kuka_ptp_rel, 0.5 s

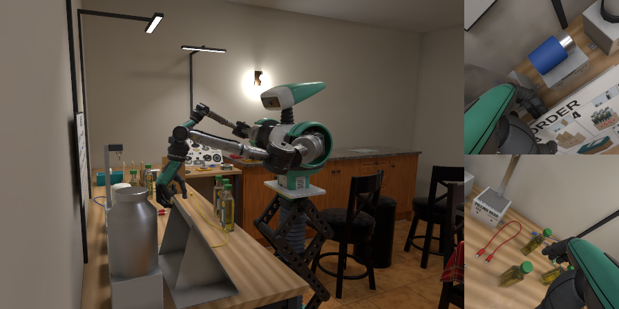R joints 110 89 -82 115 -97 80 -150, 439 -381 358, 1 0 -100, 100 -5 1, 96, tips 15 -12 123, 21 106 124, 4 106 125, -13 107 122, -28 104 102. L joints 86 40 -65 61 70 -93 22, 594 307 250, -40 -4 -91, -91 -8 40, 40, tips 15 -19 124, 24 -75 125, 6 -75 125, -10 -40 66, -21 -39 59. Torso joints 333. Base. Camera 741 1288 547, -32 -93 -15, -94 33 1

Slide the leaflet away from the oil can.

L: GRIP(24.4)
L: SET_thumb({thumb_x 0.1, thumb_y -6.0, thumb_z 0.0})
L: SET_index({index_x 0.0, index_y 8.3, index_z 0.0})
L: SET_middle({middle_x 0.0, middle_y 6.9, middle_z 0.0})
